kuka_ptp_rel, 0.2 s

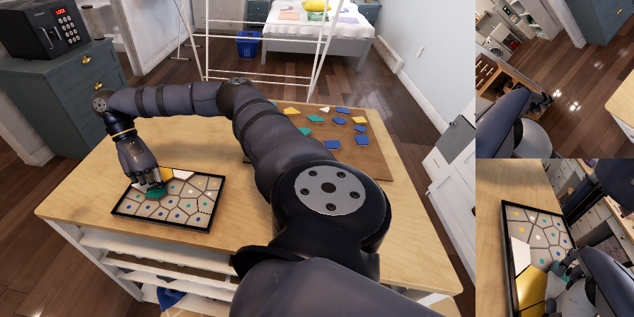R joints 81 49 -87 76 114 -108 -126, 482 -308 26, 0 0 -100, -92 39 0, 22, tips 17 21 107, 17 71 108, 6 45 63, -10 43 57, -22 41 51. L joints 94 12 -69 83 56 -97 63, 610 -8 232, 0 0 -100, -100 0 0, 96, tips 15 12 123, 21 -106 124, 4 -106 125, -13 -107 122, -28 -104 102. Torso joints 637. Base. Head -61 44. Camera 90 -72 498, 35 -63 -70, -88 -48 0

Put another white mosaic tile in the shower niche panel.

R: PTP_REL {A1 -0.33, A2 -0.25, A3 -0.02, A4 -0.21, A5 -0.20, A6 0.30, A7 -0.12}
R: GRIP(6.5)
R: SET_thumb({thumb_x 0.3, thumb_y 1.0, thumb_z -0.2})
